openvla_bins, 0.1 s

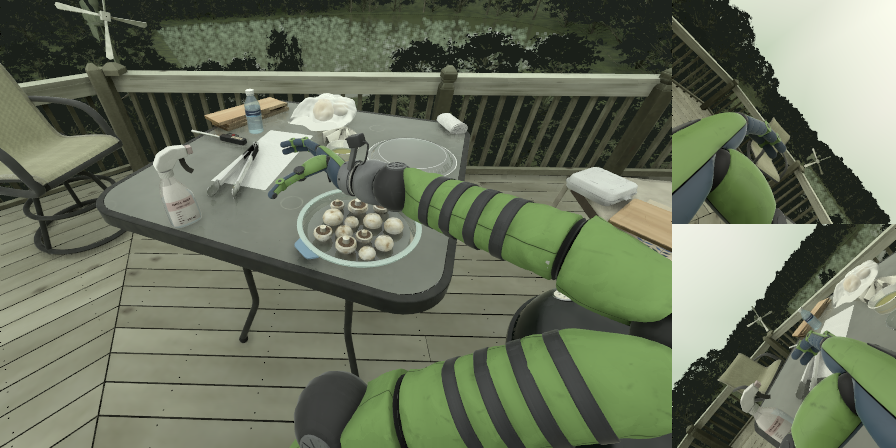R -125 -107 614, -98 15 12, 0 -63 78, 118, tips 15 -50 124, 23 135 126, 6 135 126. L -516 137 145, 12 -62 78, 99 17 -2, 118, tips 15 27 141, 23 -110 144, 6 -110 144. Camera 1516, 0 -77 -63

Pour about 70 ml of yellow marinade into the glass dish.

134 121 145 125 138 130 255 128 128 128 128 128 128 128 128 128 128 128 128 128 128 128 255 128 128 128 128 128 128 128 128 128
